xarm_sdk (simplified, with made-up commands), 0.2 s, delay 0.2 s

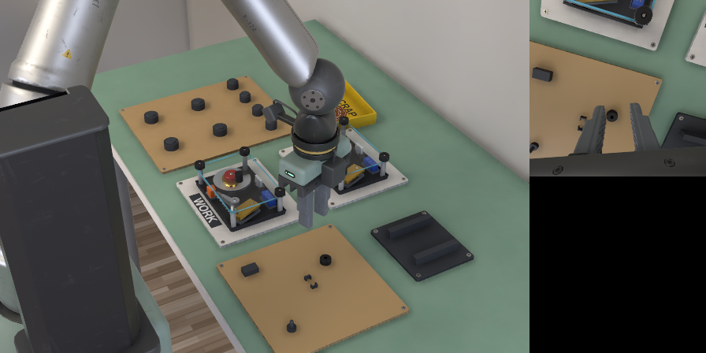R 33 -396 879, 0 0 -100, 36 -93 0, 27. Base. Camera -770 95 1657, 71 -36 -60, -46 -89 -2
arm.set_servo_cartesian([33.0, -396.3, 879.4, 179.9, -0.1, 20.9])
arm.set_gripper_position(207)
base.move(0.0, 0.0, 0.0)

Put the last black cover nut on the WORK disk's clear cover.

arm.set_servo_cartesian([-4.2, -396.4, 845.2, 180.1, -0.2, 46.5])
